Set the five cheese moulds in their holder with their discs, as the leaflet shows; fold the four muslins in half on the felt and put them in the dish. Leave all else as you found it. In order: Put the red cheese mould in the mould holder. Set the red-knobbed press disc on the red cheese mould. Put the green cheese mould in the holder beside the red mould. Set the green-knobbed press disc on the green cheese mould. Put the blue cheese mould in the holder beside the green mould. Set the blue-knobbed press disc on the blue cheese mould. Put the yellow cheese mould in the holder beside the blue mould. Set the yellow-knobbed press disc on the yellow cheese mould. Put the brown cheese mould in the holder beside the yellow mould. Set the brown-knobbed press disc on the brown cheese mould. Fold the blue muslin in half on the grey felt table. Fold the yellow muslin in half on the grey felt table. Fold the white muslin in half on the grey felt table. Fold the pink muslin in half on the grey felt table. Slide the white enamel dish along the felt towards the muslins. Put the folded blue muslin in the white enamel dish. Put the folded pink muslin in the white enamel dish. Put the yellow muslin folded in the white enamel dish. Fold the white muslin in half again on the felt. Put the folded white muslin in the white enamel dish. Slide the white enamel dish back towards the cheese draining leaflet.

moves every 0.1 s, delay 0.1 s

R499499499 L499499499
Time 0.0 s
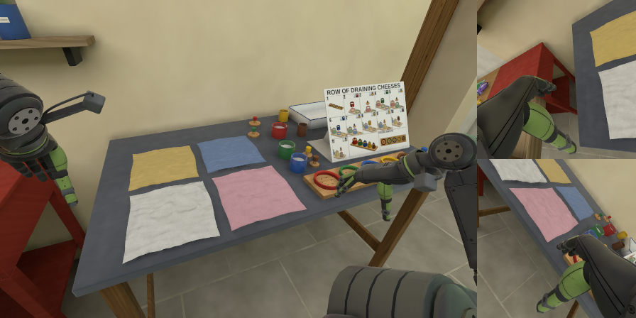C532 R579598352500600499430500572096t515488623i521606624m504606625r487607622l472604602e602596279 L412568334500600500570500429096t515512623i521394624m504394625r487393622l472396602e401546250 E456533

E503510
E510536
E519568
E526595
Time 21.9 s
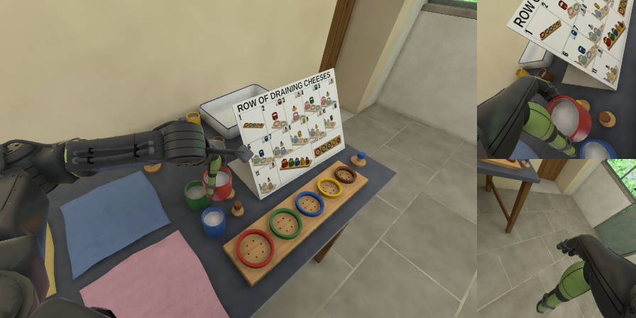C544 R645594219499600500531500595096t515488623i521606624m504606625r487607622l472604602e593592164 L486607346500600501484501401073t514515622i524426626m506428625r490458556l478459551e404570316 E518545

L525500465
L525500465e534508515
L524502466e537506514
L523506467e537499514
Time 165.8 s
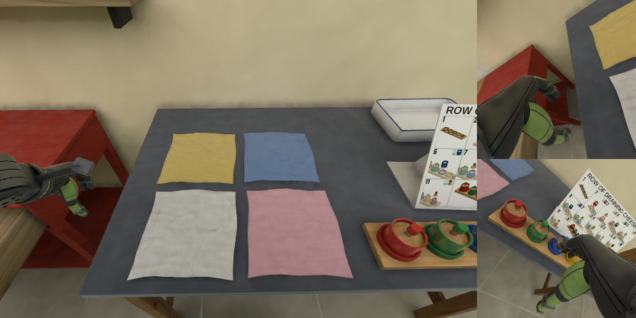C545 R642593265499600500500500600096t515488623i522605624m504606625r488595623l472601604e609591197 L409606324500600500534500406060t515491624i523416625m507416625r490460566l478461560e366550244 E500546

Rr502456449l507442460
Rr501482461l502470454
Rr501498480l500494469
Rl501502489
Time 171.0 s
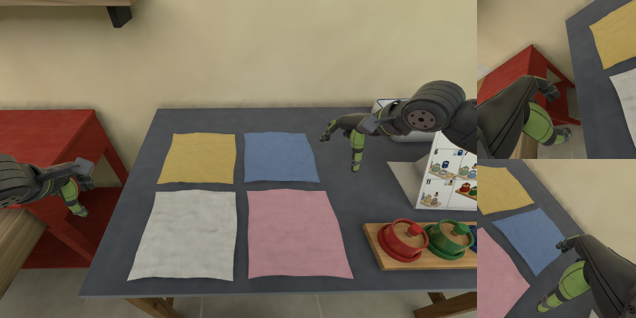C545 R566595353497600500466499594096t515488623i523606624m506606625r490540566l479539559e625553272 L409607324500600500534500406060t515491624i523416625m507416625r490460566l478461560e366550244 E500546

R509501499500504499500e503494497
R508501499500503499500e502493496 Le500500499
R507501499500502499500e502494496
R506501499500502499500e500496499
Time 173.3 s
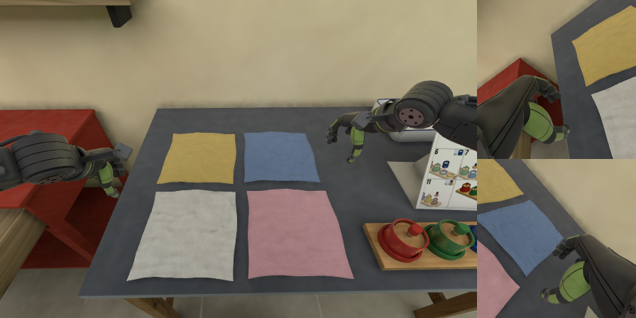C545 R570600361500600500471500596062t515508624i524585625m506586625r490540566l479539559e623548275 L425607337500600499523499403051t515485624i523420625m507419625r490460566l479461559e370547263 E500546

R497507515501499500500t500503500i500497500 L536502526501508500500e523493541
R497508515t501515499i499493500m500495499r500501498l500501498 L536503526500507500500
R497508515500499500500t500503500i500498500m500498500r500501500l500501500 L536502526500507500500
R497508515t500499500i500501500m501500500l500500501 L536503525501507499500
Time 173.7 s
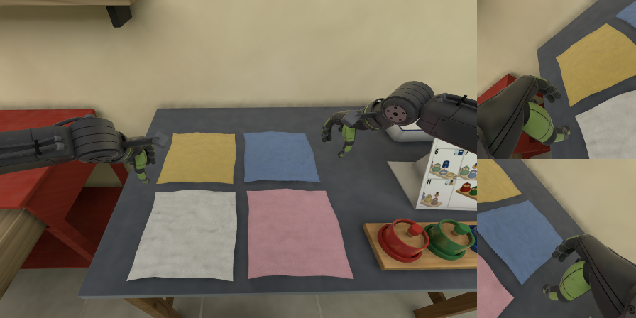C545 R568603368500600500470500595048t516517624i523580625m506580625r490540565l479539558e620550281 L440608349500600499513499401053t515487624i523419625m507419625r490460566l479461560e380543281 E500546

R497508515500499500500i500502500m500502500r500500501 L535504524501508499500
R496509514i500501500m500501500 L535504524501508500500
R496509513501499500500 L536504524501507500500e531499528
R497509513t500499500 L536505523500507500500
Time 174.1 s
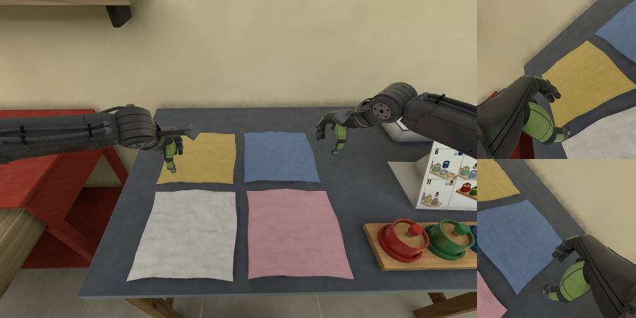C545 R567608375500600499469501595053t515513624i523581625m506581625r490540566l479539560e616552286 L456611360500600500501500400053t515487624i523419625m507419625r490460566l479461560e391544294 E500546

R497510513500499499500 L536505523500507500500
R496510512500499499500 L536506522501507500500
R496510512 L536505522501507499500
R496510512501499500500 L536505522501507499500
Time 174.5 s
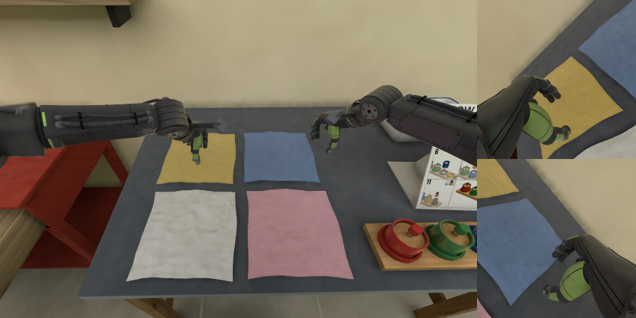C545 R566613381500600499467501594054t515512624i523581625m506581625r490540566l479539560e611554291 L472614371499600499490499400053t515487624i523419625m507419625r490460566l479461560e405545304 E500546

R496510512 L536506521501507500500e538506517
R496510511500499500500 L536508520501507500500
R496512511 L536510521501506500500
R496513510 L535514520500506500500
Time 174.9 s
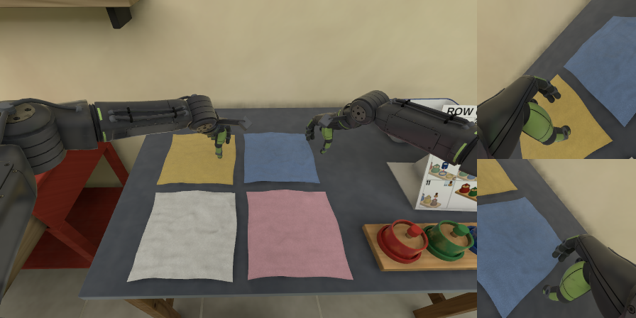C545 R564619386500600499466501594054t515512624i523581625m506581625r490540566l479539560e606557295 L488618380500600500480500402053t515487624i523419625m507419625r490460566l479461560e421549311 E500546

R496512510 L535513520501506499500
R496513509501499500500 L536514519501506499500
R495513509 L534516518501505500500
R496511507 L528513514501504500500
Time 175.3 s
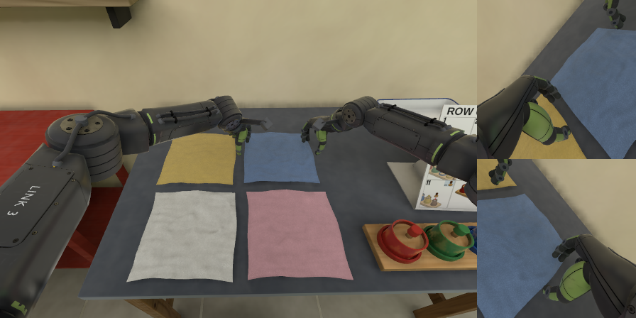C545 R563625391500600499465501594054t515512624i523581625m506581625r490540566l479539560e601561299 L504625389500600499471499404053t515487624i523419625m507419625r490460566l479461560e440557314 E500546

R497507504 L520509510501503500500
R498503501 L509504504501502500500
L501500500
hold
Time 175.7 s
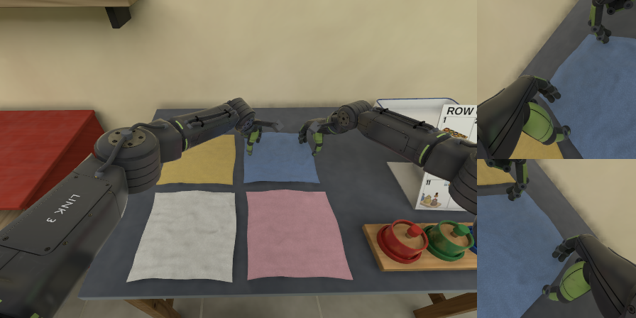C545 R562629393500600500465500594054t515512624i523581625m506581625r490540566l479539560e597564301 L511629393499600500467500406053t515487624i523419625m507419625r490460566l479461560e454563313 E500546

hold
hold
hold
L499498497
R499498498 L498498496
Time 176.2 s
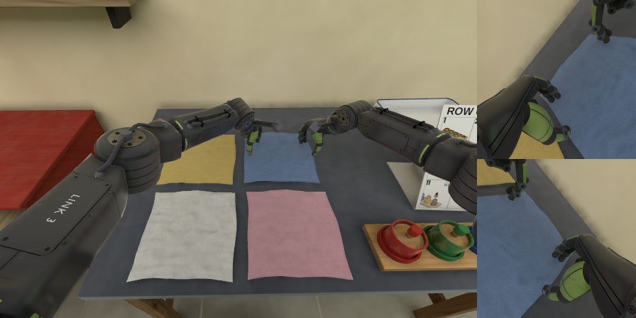C545 R562628393500600500465500594054t515512624i523581625m506581625r490540566l479539560e597564301 L511629394500600500467500406053t515487624i523419625m507419625r490460566l479461560e455563313 E500546

L498497496
L498498497
R499498499
hold
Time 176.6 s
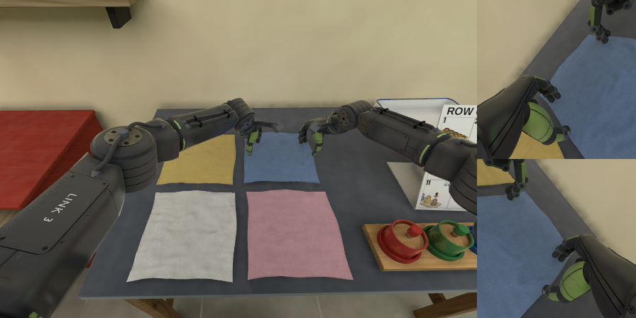C545 R562628393500600500465500594054t515512624i523581625m506581625r490540566l479539560e597564301 L511628393500600500467500406053t515487624i523419625m507419625r490460566l479461560e453563313 E500546

hold
R499501499 L499501499
R498505499 L499505499
R498509499 L500509499e506512496
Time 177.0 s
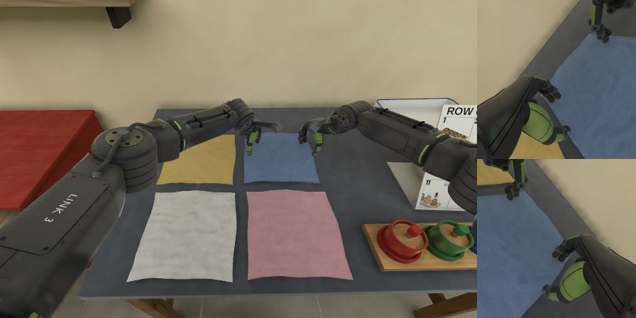C545 R562629393500600500465500594054t515512624i523581625m506581625r490540566l479539560e597564301 L511629393500600500467500405053t515487624i523419625m507419625r490460566l479461560e454563313 E500546

R499511499 L500511499e507515496
R499512499e494506503 L499512499
R499512499e493505503 L499512499
R499509499 L499509499
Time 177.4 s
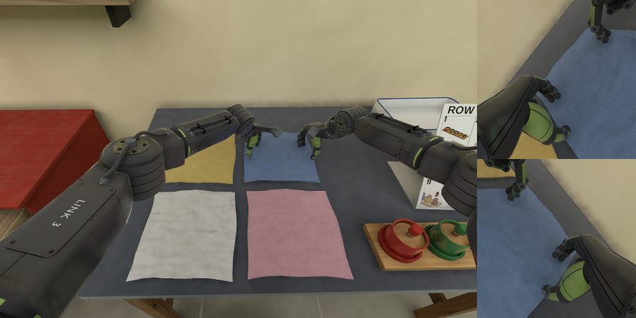C545 R562634393500600500465500594054t515512624i523581625m506581625r490540566l479539560e596566301 L511634393499600500467500406053t515487624i523419625m507419625r490460566l479461560e456567312 E500546

R499507499 L499507498
hold
hold
hold
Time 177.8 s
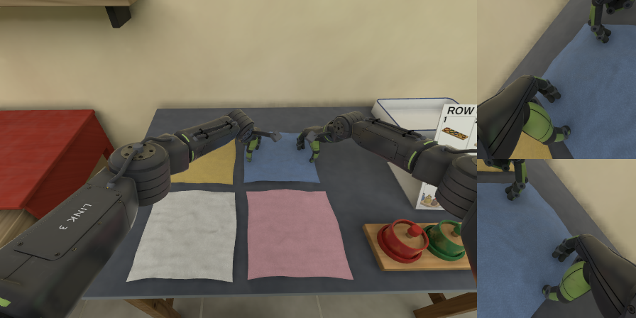C545 R562637393500600500465500594054t515512624i523581625m506581625r490540566l479539560e594568302 L511637393499600500467500406053t515487624i523419625m507419625r490460566l479461560e458569311 E500546

hold
hold
L498498499
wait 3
R498500499 L499500497
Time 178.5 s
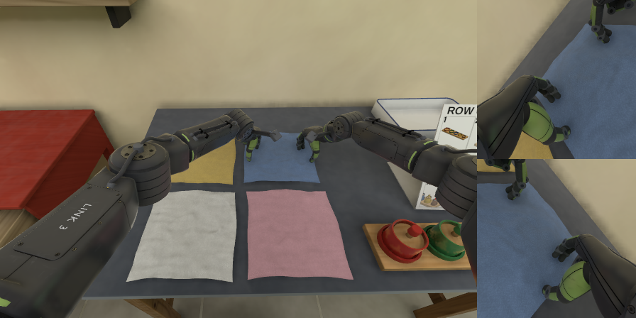C545 R562637393500600500465500594054t515512624i523581625m506581625r490540566l479539560e594568302 L511637394499600500467500406053t515487624i523419625m507419625r490460566l479461560e458569311 E500546

R498502499 L499502498
R499502498
L499500498
hold
